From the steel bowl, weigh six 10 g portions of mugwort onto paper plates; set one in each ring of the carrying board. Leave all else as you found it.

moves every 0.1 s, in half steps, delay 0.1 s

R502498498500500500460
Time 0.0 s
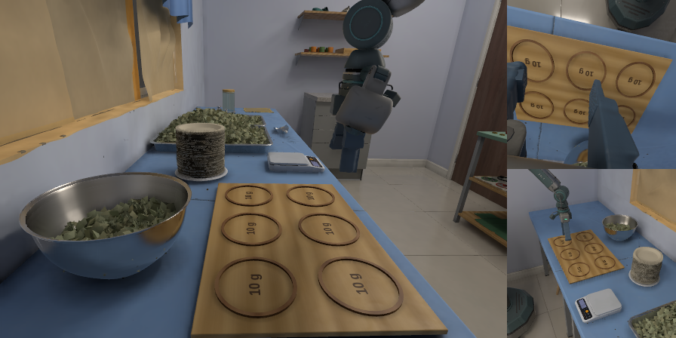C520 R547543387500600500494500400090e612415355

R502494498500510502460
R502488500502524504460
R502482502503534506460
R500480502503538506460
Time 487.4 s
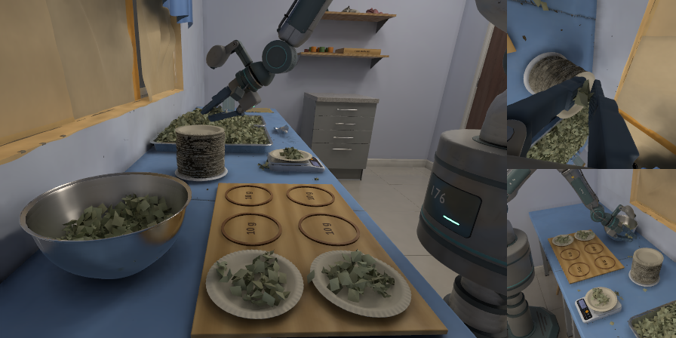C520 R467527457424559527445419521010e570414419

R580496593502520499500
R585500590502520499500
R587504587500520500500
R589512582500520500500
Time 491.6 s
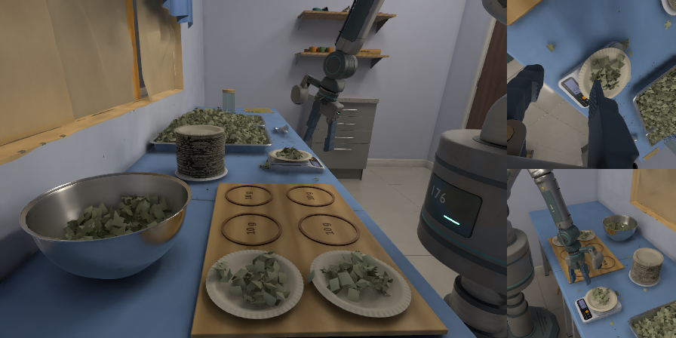C520 R548553490476594525435465568072e594408442

hold
R501496499
R504498501504494501494
R509502508514482502500
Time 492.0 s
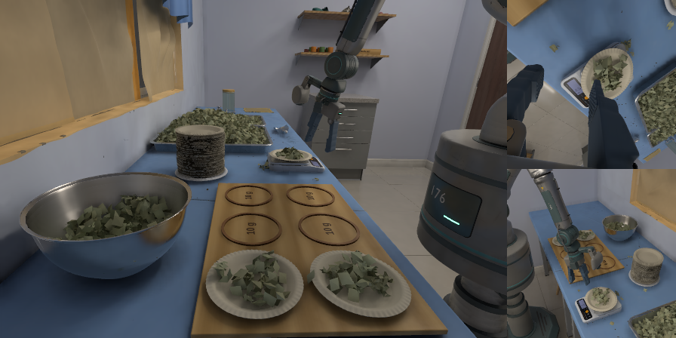C520 R548553490477594525435466568072e594408442

R513508515520474505488
R512508516521470510500
R510508515519472513494
R510508513516472513500
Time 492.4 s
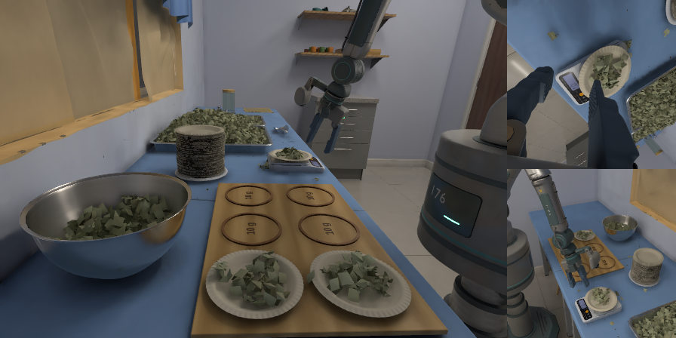C520 R549555492469590531427457553060e595409445

R509508513513474515494
R510508512511474517500
R512508512509476520494
R510508510507478521500
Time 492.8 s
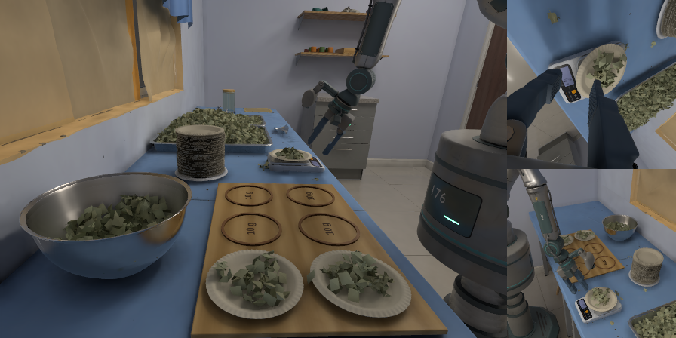C520 R551557495454583532424445535048e598412452

R510506511507480523494
R509506509504480524500
R510506509502478527494
R510506509502478529500
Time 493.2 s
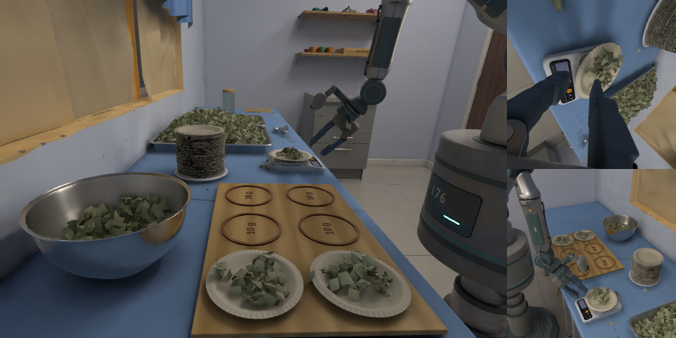C520 R553558498438574528429433521036e603419462

R511506509501480529494
R511506509501480531500
R511506510502478532494
R512506508501478534500
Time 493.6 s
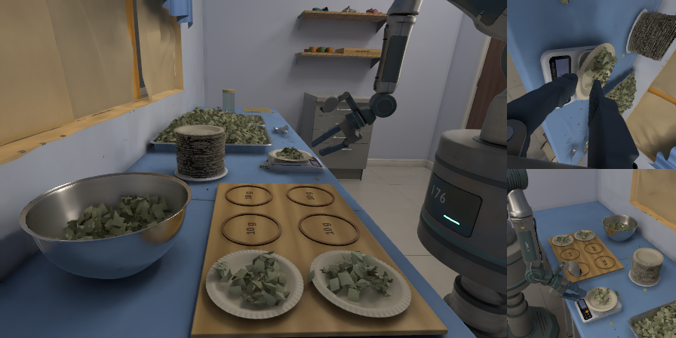C520 R554560500422559518442420511024e611428473

R511502504501482528500
hold
hold
hold
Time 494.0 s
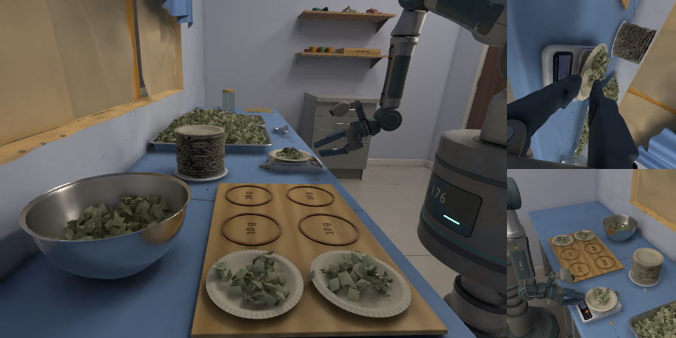C520 R556561501411544508456410504018e618439482

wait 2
R502498500
R502498500
R502498500
R502498500
hold
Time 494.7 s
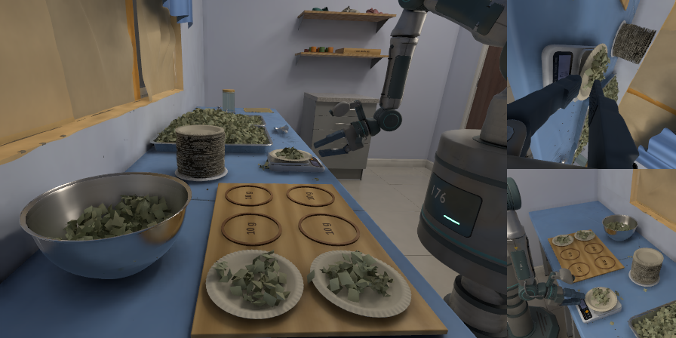C520 R556561501411544508456410504018e618439482

hold
R492516499
R482532500
R474532501
R472514503
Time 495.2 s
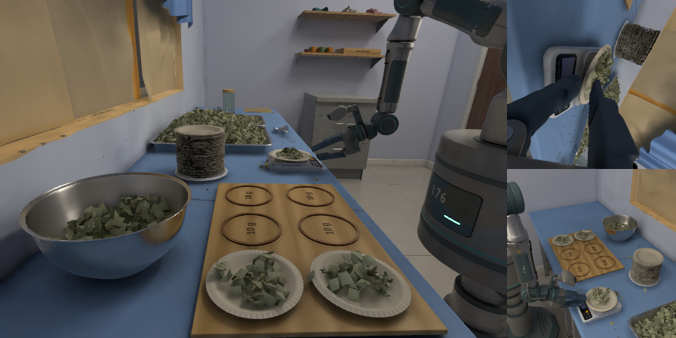C520 R553566501411544508456410504018e616443483

R472502501
R474496499
R484490500
R492484501
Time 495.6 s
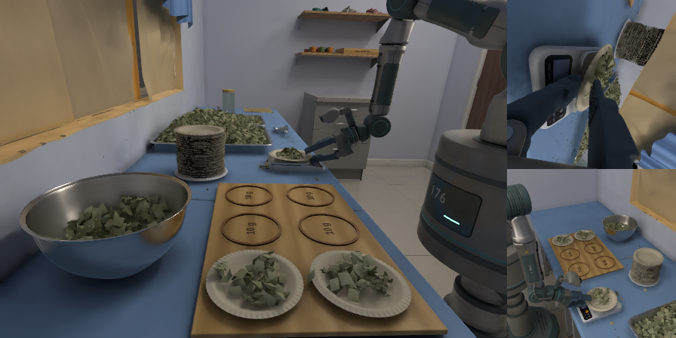C520 R548567502411544508456410504018e612445483

R494484501
R488484499
R490490499
hold
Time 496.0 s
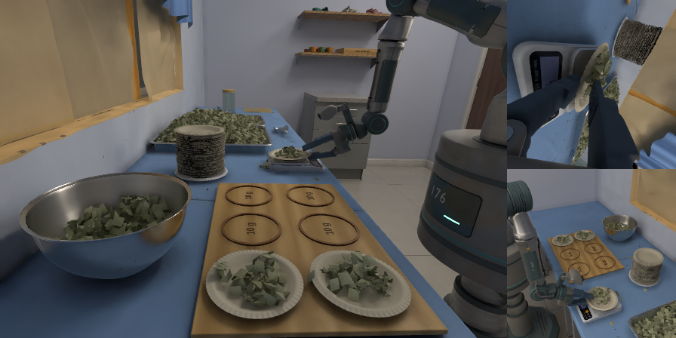C520 R545564502411544508456410504018e610443482

hold
R502496498500498500482
hold
hold
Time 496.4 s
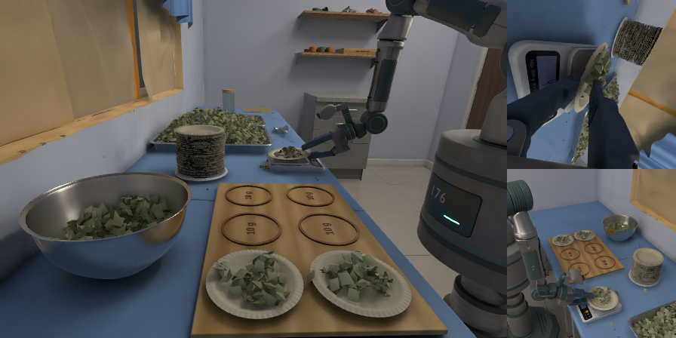C520 R545564502411544507456410504014e610442481

hold
hold
hold
R504484498501500514500
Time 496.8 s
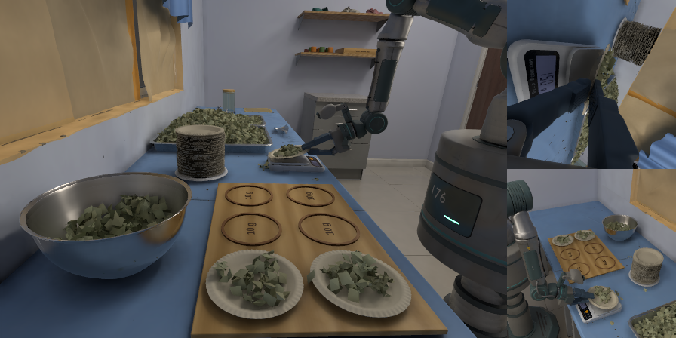C520 R545564502410544507456410504003e610442481

R504470498503502528500
R506462499503502534500
R504460500503500532500
R504472498502500522500
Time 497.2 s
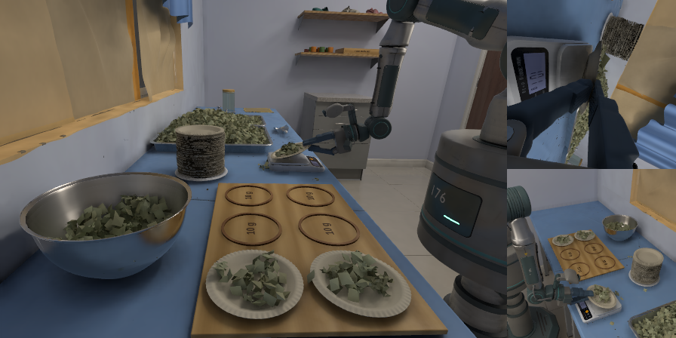C520 R546559502404528509472404503001e612446484

R504486498501500512500
hold
hold
hold
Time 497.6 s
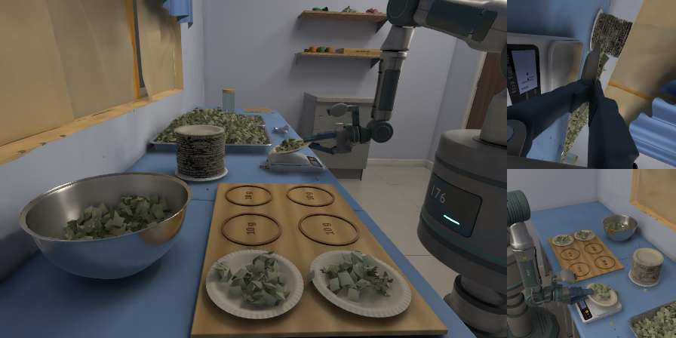C520 R546556502403521509479402502001e613449485

hold
hold
R502496496
hold
hold
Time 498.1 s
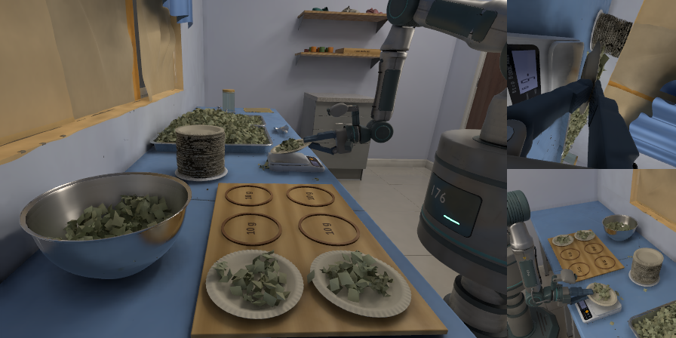C520 R546556502403521509479402502001e613449485

hold
R489488469501494510500
R474478438502488518500
R461476415502484520500
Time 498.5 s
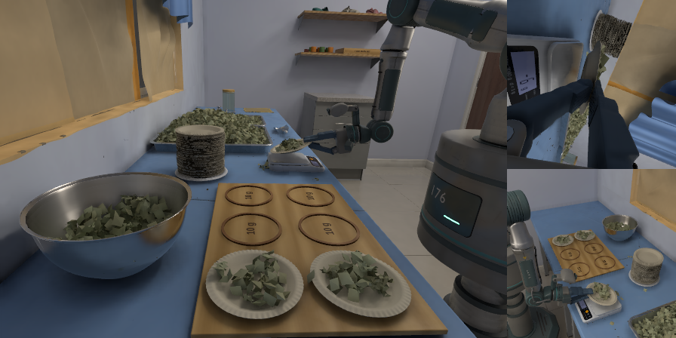C520 R545556500402519507481402502001e613450485

R454478413501484518500
R451488410500482512500
R445496411500482506500
R442500409500482502500
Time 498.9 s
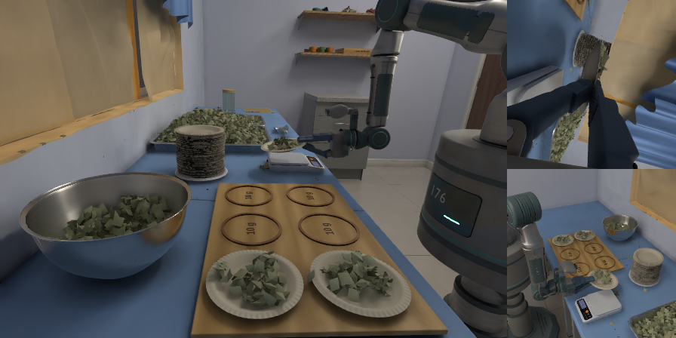C520 R536552483400508497492400500001e603453483

R443500405500482500500
R448500401500482500500
R453500400500482500500
R458500399500482500500
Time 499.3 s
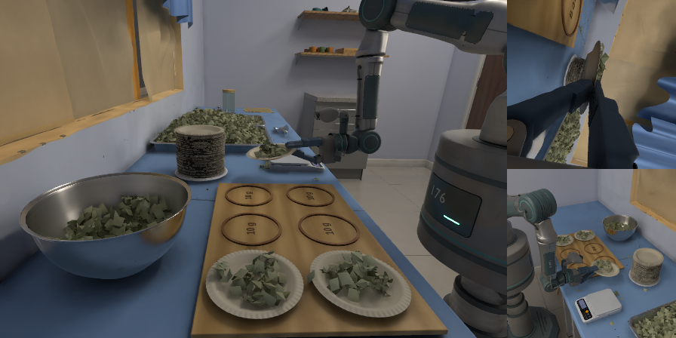C520 R525553465401507485493400499001e589454476

R461500398500482502500
R464500397500482502500
R468500394500482500500
R473500391500482500500
